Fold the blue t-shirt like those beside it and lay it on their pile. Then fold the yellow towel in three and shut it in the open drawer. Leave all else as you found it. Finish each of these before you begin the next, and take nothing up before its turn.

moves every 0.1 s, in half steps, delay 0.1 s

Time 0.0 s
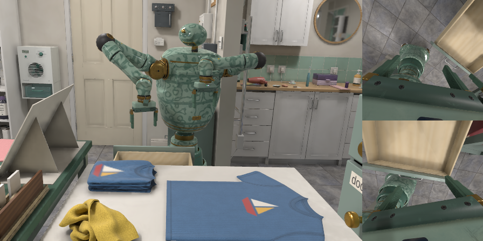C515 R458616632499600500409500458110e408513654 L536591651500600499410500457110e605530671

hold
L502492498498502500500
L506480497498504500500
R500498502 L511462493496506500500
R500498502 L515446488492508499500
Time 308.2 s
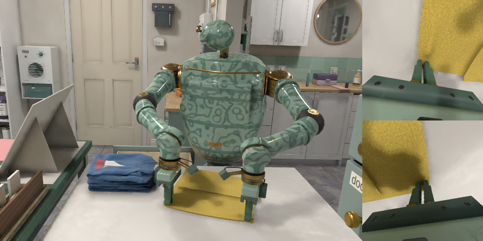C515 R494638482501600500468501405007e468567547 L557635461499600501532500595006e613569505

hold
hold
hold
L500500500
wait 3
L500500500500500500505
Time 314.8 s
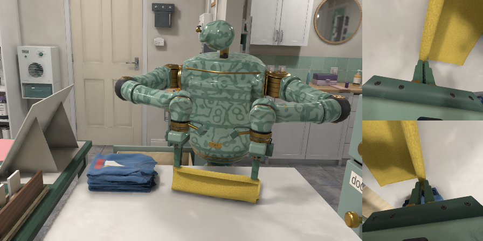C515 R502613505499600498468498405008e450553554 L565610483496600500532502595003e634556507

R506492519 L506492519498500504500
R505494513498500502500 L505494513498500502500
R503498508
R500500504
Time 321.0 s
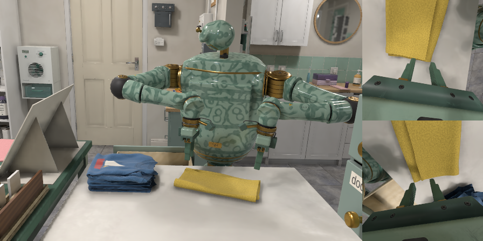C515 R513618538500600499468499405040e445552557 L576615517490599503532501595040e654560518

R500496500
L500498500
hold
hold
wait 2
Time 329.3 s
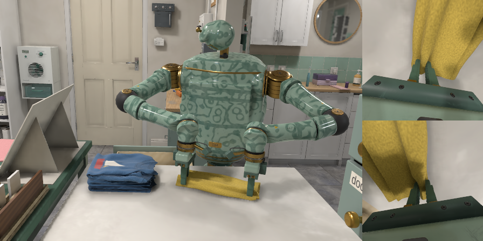C515 R508636518500600500468500405015e450566556 L566634498500600499533501595015e637569511

R500494502502500500500 L502494502504498498500
R502486504504500498500 L502484504504500498500
R503476506506500499500 L503474506506500497500
R503466508506500499500 L503466508506500497500
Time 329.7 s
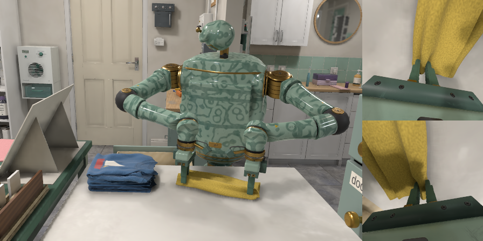C515 R509634518500600502468502405014e450565556 L567631498501600502532498595014e637568511

R503462508506500497500 L501464508508498497500
R503462510506500497500 L503462510508498497500
R503464510506500499500 L503462510
R503464510 L503462510504500498500
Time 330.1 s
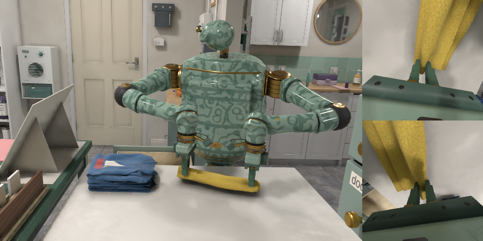C515 R509626520502600506468507406014e449560556 L567624500503600507531492595014e637564509

R503462510504500500500 L503462510
R503462512 L503460508
R503464512 L505462511502500498500
R503462510502500498500 L503462510
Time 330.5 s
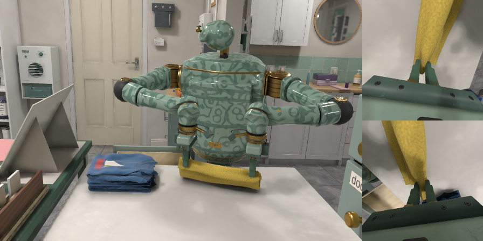C515 R510618522502600508468508406014e448555555 L568616502503600509531491594014e637559509

R503462508 L501462508
R501462506 L501462506
R501462506 L502462504
R502462504 L502462502
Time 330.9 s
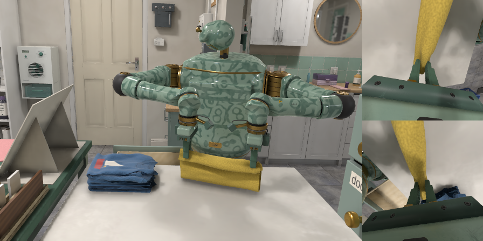C515 R510610523503600509468510406014e448549555 L568608503503599509531490594014e638554508

R500462502 L502462500
R500464502 L500464500
R500470502 L500468502
R500476502 L500476502
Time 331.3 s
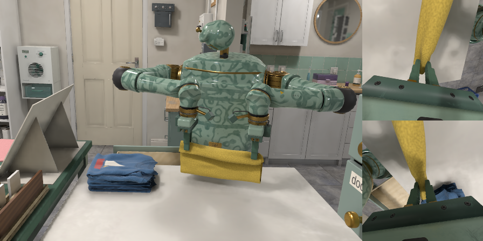C515 R511603523503600509468510406014e447543556 L568600503503599510532490594014e638549508

R500484502 L500484500
R500492500 L500492500
hold
hold
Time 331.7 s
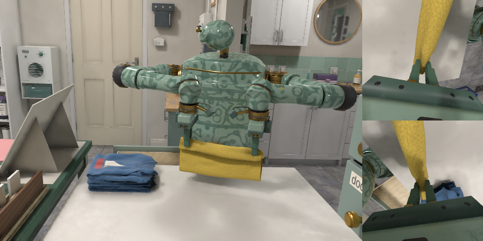C515 R510600523503600509468510406014e447541556 L568597504503599510531490594014e638546508

hold
hold
hold
hold
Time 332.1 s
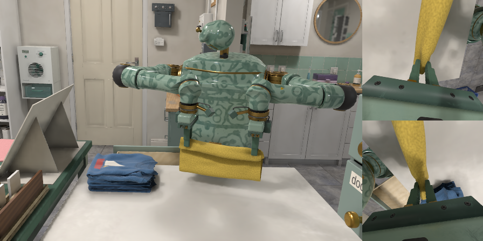C515 R511600523503600509468510406014e447541556 L568598504504599510531490594014e638546508

hold
hold
R500498502
hold
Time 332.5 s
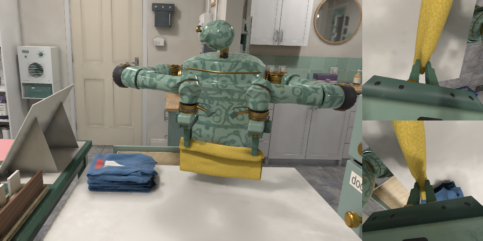C515 R511600523503600509468510406014e447541556 L568598504504599510531490594014e638546508

hold
hold
hold
hold
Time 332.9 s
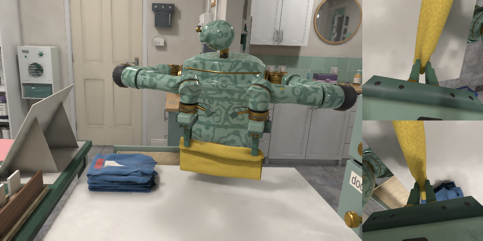C515 R510600523503600509468510406014e447541556 L568598504504599510531490594014e638546508

B497500500
B488500500
B475500500
B462500500
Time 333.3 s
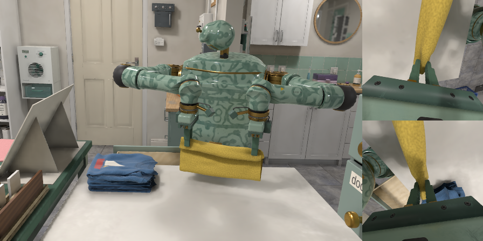C515 R511600526504599510468510406014e448541558 L569598506504599510531489594014e638546510

B451500500
B442500500
B437500500
B437500500
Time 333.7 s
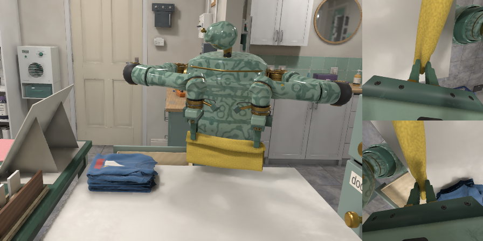C515 R518600547503600509468510406014e454541576 L576598527504599510531490594014e645546529

B439500500
B446500500
B456500500
B467500500
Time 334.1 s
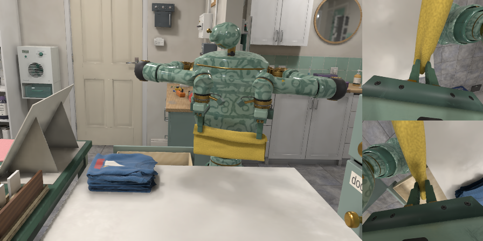C515 R526600570503600509468509406014e462541600 L584597550503600509531490594014e653546552

B481500500
B493499501
B497495503
B496489506
